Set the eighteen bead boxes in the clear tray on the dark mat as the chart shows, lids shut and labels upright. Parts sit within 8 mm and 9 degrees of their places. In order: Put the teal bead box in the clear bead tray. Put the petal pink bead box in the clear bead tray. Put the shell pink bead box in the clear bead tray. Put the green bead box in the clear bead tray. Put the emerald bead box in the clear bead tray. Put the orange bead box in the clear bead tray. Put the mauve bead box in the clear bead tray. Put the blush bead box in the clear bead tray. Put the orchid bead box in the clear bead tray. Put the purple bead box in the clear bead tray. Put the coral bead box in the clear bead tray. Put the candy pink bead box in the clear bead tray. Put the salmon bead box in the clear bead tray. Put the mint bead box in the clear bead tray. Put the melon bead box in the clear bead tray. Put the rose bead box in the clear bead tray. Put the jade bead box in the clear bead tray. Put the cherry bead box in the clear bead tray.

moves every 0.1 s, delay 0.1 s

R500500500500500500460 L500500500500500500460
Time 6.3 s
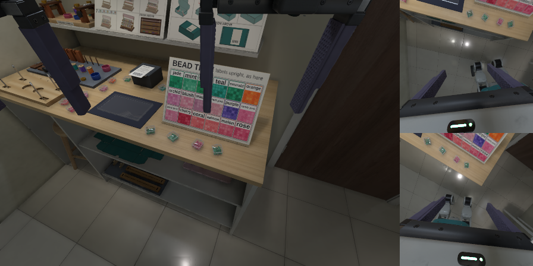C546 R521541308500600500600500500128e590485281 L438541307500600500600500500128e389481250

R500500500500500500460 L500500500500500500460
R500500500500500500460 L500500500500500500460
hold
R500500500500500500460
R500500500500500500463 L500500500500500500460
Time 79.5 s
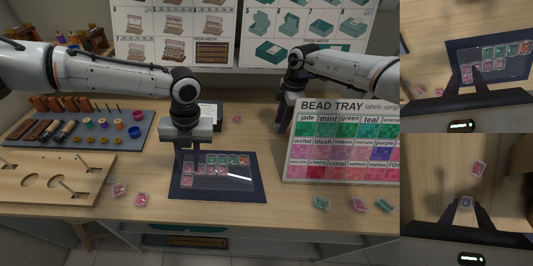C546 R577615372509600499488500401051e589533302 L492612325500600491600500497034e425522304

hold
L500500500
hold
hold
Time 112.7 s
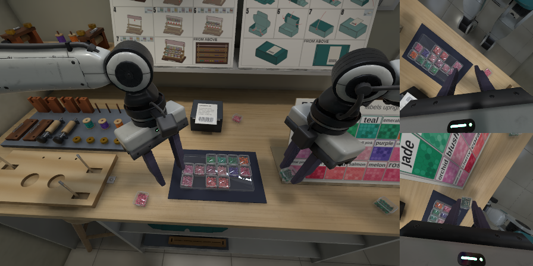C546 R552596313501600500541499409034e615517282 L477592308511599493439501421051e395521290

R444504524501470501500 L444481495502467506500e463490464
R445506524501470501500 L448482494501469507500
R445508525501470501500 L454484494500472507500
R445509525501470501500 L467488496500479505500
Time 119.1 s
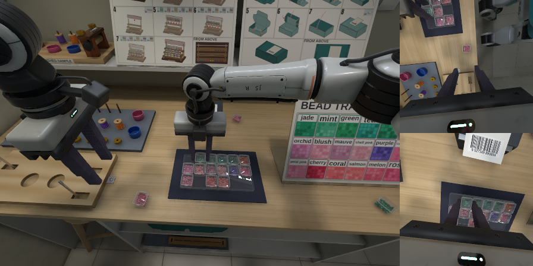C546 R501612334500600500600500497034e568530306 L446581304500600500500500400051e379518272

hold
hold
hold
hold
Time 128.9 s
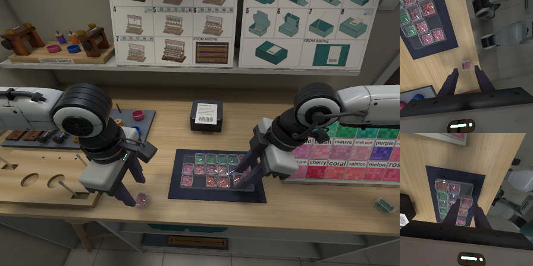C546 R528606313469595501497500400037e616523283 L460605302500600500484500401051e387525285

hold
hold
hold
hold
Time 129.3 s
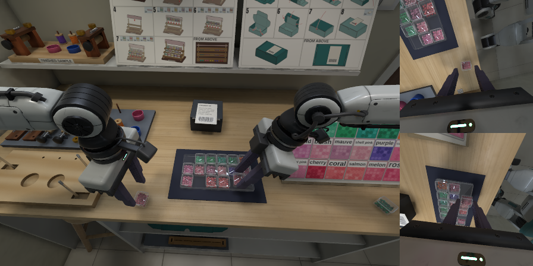C546 R528606313469595501497500400037e616523283 L460605302500600500484500401051e387525285

hold
hold
hold
hold
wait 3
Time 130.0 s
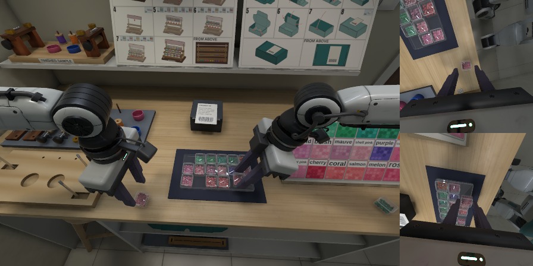C546 R528606313469595501497500400037e616523283 L460605302500600500484500401051e387525285

hold
hold
hold
hold
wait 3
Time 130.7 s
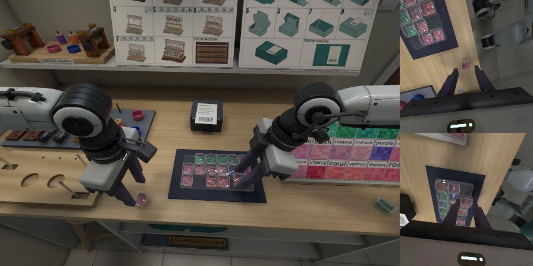C546 R528606313469595501497500400037e616523283 L460605302500600500484500401051e387525285

hold
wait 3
R499505500 L500507500
R498510501 L500514501
R497510504 L500518501
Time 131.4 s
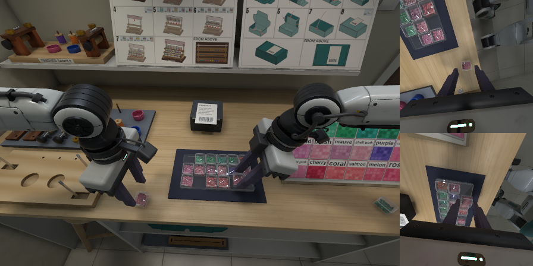C546 R528608313469595501497500400037e615524284 L460607302500600500484500401051e388527285

R496506506 L500518500
R496505504e492497506 L500514500
R498505501e496498503 L500510500
L500506500
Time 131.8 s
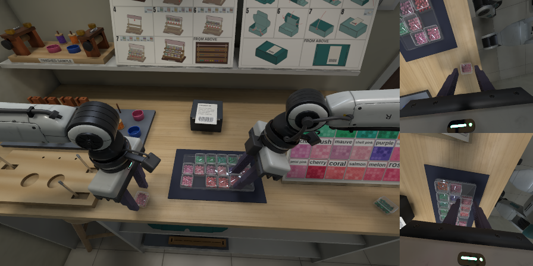C546 R526611315469595501497500400037e613524286 L460614302500600500484500401051e388530286

R501502499500500500510 L501503501500500500483
R500501499500500500505
L500500500
hold
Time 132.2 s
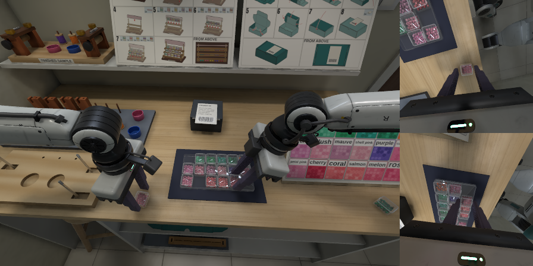C546 R526611314469595501497500400037e613524286 L460615302500600500484500401038e388530286

L500500500500500500494
L500500500500500500493
R500499500 L500499500500500500504
R502494498500502499500 L500493500
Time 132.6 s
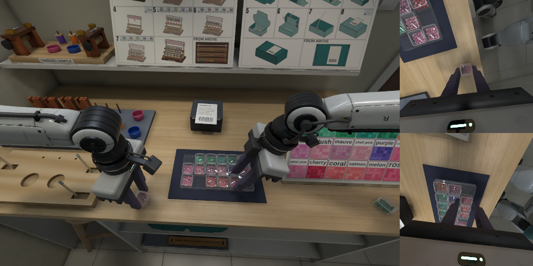C546 R526611314469595501497500400042e613524286 L460615302500600500484500401038e388530286

R505489495500504497500 L501486501
R514487487499508495500 L506476502500499500500e504486502
R526487480499512494508 L513469503500497500500e510481506
R539489480499515492500 L526470506500496500500e522482515
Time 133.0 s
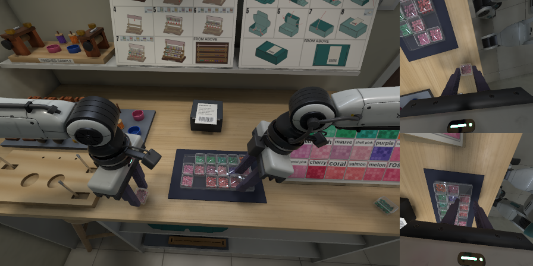C546 R533606309475597504485500401042e617520281 L463605303500600500486500401038e390525287

R549492483497517491500 L538476508500495500500e535486523
R554494490496517491500 L549484509500495500500e545488527
R556495495496517491500 L556490508500496500500
R557495501496517492500 L559494507500496500500
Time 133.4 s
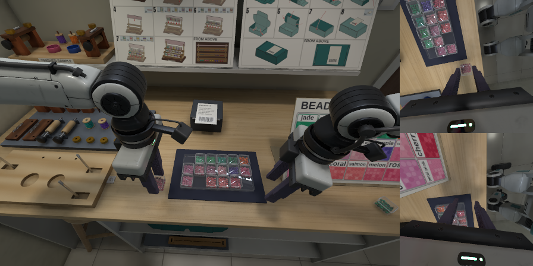C546 R552603304487599505463500407050e628520267 L480598306500600500493500400038e409519298

R558496504496516492500 L559498507
R558496506495515492500 L559503507501498499500e556502514
R558496508495515492500 L559506507e556503509
R558497507495516493500 L559509507e556508505
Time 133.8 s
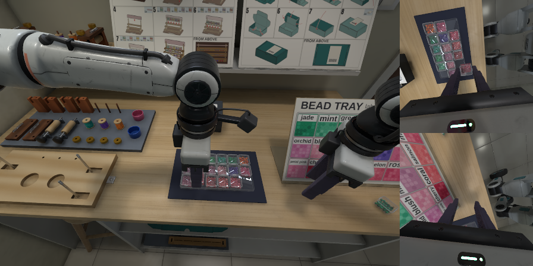C546 R577601307499600501442500419050e634524255 L506597309499600499497499400038e435520305

R558499506494516493500 L558512507e555510500
R559500503494515493500 L552515507
R559501499494515494500 L543517506
R557502493493516494500e503503490 L529515505
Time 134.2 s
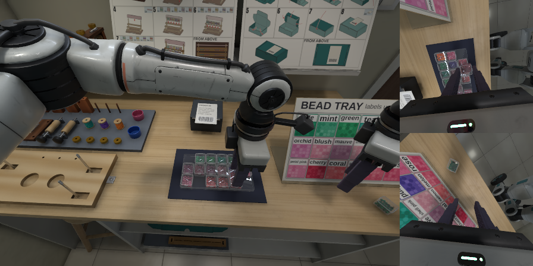C546 R606600308507599490422500437050e636527249 L532603312499600499497499400038e458525304

R553505487493515494500e503505490 L515511504
R542507484494512495500e504510487 L505506503
R531508482495509497500
R519506485498506498500 L500501500
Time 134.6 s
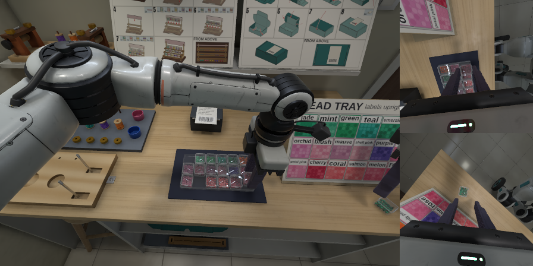C546 R623603303510598480412499452050e638530244 L536606313500600500497500400038e462528303

R510505490 L500500500
R504503495
R501501499499500499500
hold
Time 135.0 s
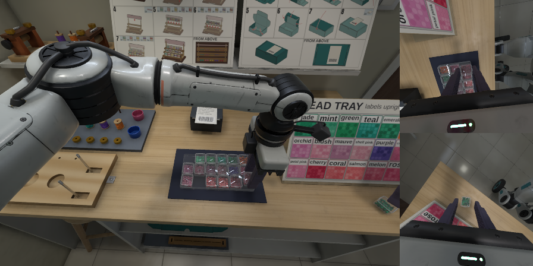C546 R627605299511597479411500455050e638532241 L536606313500600500497500400038e462528303

hold
hold
hold
hold
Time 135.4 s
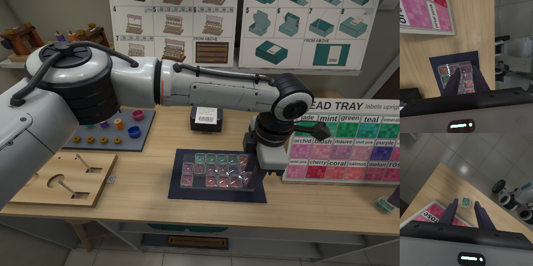C546 R627604299511597478411500455050e638531241 L536606313500600500497500400038e462528303

hold
hold
hold
hold
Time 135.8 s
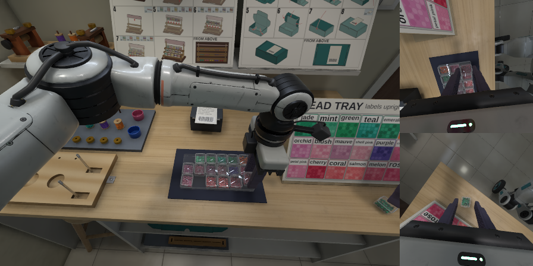C546 R627604299511597478411500455050e638531241 L536606313500600500497500400038e462528303

hold
hold
hold
hold
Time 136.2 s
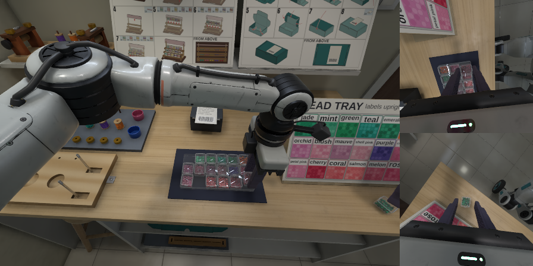C546 R627604299511597478411500455050e638531241 L536606313500600500497500400038e462528303

hold
hold
hold
hold
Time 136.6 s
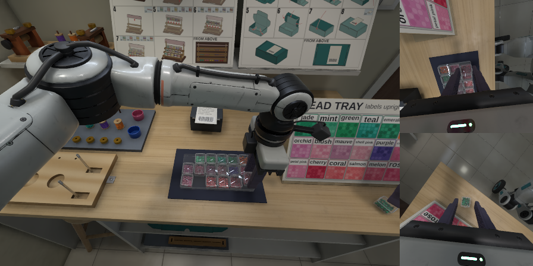C546 R627604299511597478411500455050e638531241 L536606313500600500497500400038e462528303

hold
hold
hold
hold
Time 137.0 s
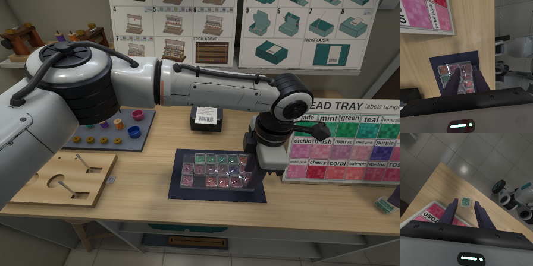C546 R627604299511597478411500455050e638531241 L536606313500600500497500400038e462528303

hold
hold
hold
hold
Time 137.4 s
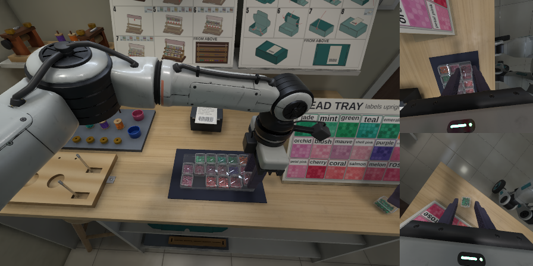C546 R627604299511597478411500455050e638531241 L536606313500600500497500400038e462528303

hold
hold
hold
hold
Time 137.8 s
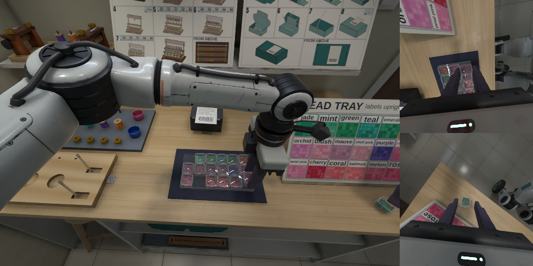C546 R627604299511597478411500455050e638531241 L536606313500600500497500400038e462528303

hold
hold
hold
hold
